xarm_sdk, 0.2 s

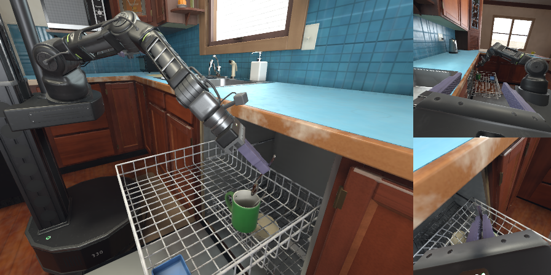R 480 -823 779, 51 -49 -71, -68 -73 2, 6. L 384 78 1077, 3 -98 -17, -99 -1 -14, 110. Camera 142 -1099 1031, 48 79 -38, 85 -52 -1
right.set_servo_cartesian([479.7, -822.8, 778.7, 178.6, -45.0, -42.1])
right.set_gripper_position(49)
left.set_servo_cartesian([383.6, 78.3, 1077.2, -141.0, -77.2, -127.7])
left.set_gripper_position(850)

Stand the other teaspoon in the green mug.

right.set_servo_cartesian([475.2, -819.9, 758.0, 178.7, -45.0, -41.6])
right.set_gripper_position(0)
